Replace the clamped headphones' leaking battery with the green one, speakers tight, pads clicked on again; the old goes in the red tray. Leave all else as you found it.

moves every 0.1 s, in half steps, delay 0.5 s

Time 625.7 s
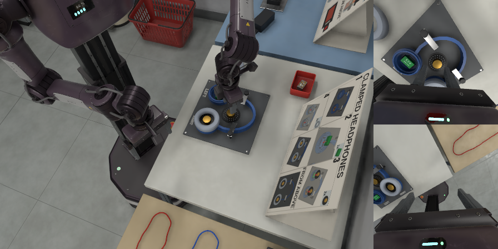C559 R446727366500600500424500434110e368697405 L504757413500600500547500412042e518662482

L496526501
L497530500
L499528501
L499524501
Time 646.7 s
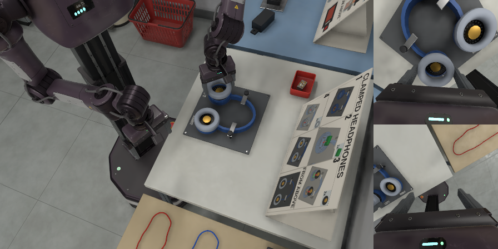C559 R446727366500600500425500434110e368697404 L496756433500600500405500470087e522649492

L499518501
L497516500
L497516500
hold
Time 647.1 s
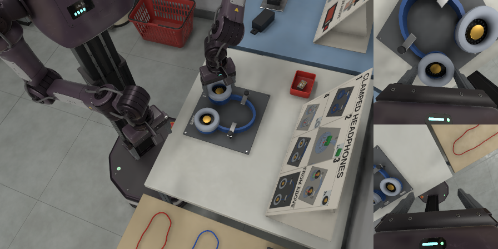C559 R446727366500600500424500434110e368697405 L495761433500600500405500470087e522651491

hold
hold
hold
L497506500
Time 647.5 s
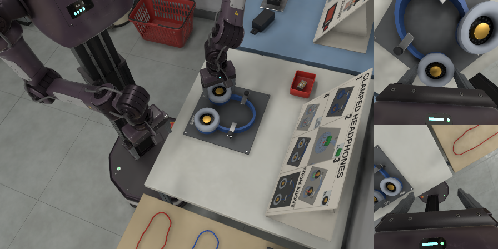C559 R446727367500600500425500434110e368697404 L495762433500600500405500470087e521652491

L497496500
L497494500
hold
hold
hold
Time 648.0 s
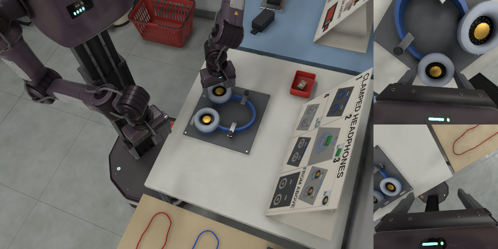C559 R446727366500600500424500434110e368697404 L495762433500600500405500470087e521652491

L497498500
hold
hold
hold
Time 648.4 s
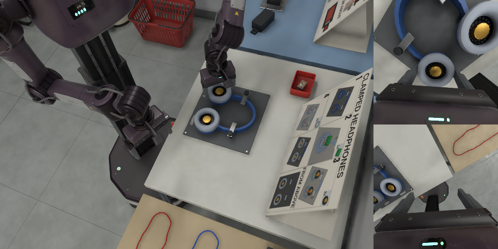C559 R446727366500600500424500434110e368697405 L495762433500600500405500470087e521652491

L497498500500500500517
hold
hold
hold
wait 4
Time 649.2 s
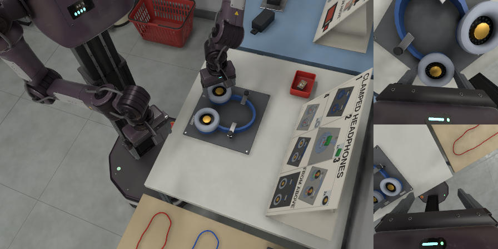C559 R446727366500600500424500434110e368697405 L495762433500600500405500470087e521652491

L497476500
L497452503
L499432513
L496418527
L493418547
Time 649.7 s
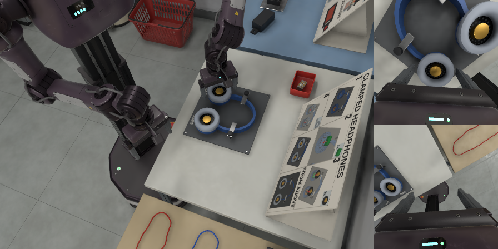C559 R446727366500600500424500434110e368697405 L495762433500600500405500470104e521652491

L492428559
L492446551
L494464534
L497482517
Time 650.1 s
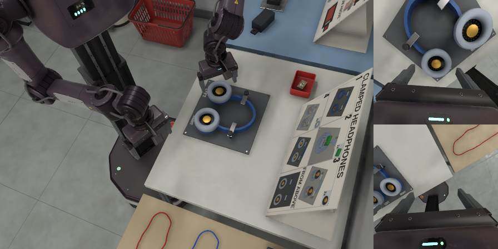C559 R446727366500600500424500434110e368697405 L495746437500600499405500470104e522644497

hold
hold
hold
hold
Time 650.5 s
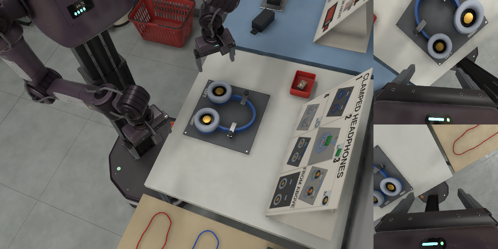C559 R446727367500600500424500434110e368697405 L494736446500600499405500470104e520634509

hold
hold
hold
hold
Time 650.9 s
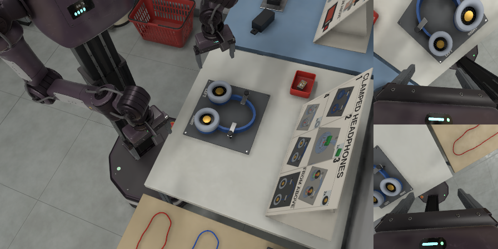C559 R446727366500600500424500434110e368697404 L495735447500600500405500470104e519634509

hold
hold
hold
hold
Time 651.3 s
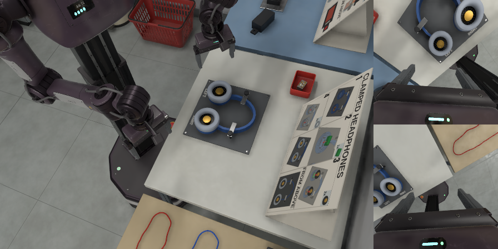C559 R446727366500600500424500434110e368697404 L494735447500600500405500470104e519634509

hold
hold
hold
hold
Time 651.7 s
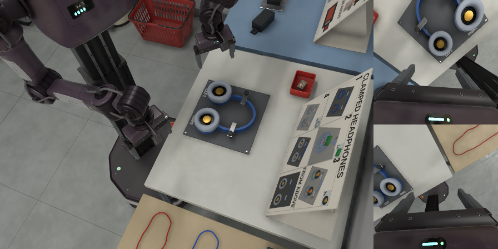C559 R446727366500600500424500434110e368697404 L494736447500600500405500470104e519634509

hold
hold
hold
hold
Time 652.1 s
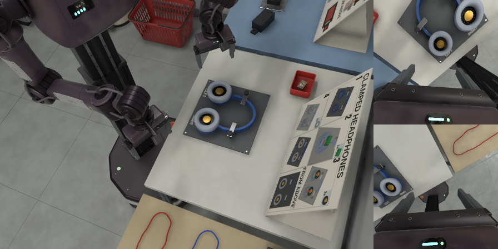C559 R446727366500600500424500434110e368697404 L494735447500600500405500470104e519634509

done
